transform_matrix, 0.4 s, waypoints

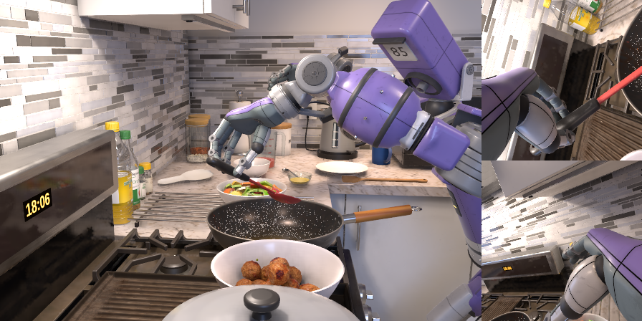R 474 -94 359, 20 84 -50, 95 -3 32, 96, tips 15 -12 123, 21 106 124, 4 106 125, -13 107 122. L 571 449 253, 37 39 -84, -82 57 -10, 18, tips 16 -29 124, 22 -61 126, 5 -63 125, -12 -61 122. Camera 444 1303 454, 12 -97 -21, -99 -13 -1
right matrix: -0.249 0.948 0.198 0.474 0.540 -0.034 0.841 -0.094 0.804 0.317 -0.504 0.359; gripper: 0.096; thumb: 0.015 -0.012 0.123; index: 0.021 0.106 0.124; middle: 0.004 0.106 0.125; ring: -0.013 0.107 0.122
left matrix: -0.438 -0.818 0.372 0.571 -0.728 0.566 0.387 0.449 -0.527 -0.102 -0.844 0.253; gripper: 0.018; thumb: 0.016 -0.029 0.124; index: 0.022 -0.061 0.126; middle: 0.005 -0.063 0.125; ring: -0.012 -0.061 0.122

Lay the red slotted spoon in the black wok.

left matrix: -0.496 -0.783 0.375 0.586 -0.741 0.607 0.287 0.429 -0.452 -0.135 -0.882 0.179; gripper: 0.003; thumb: 0.017 -0.062 0.111; index: 0.020 -0.041 0.117; middle: 0.004 -0.056 0.122; ring: -0.012 -0.058 0.121
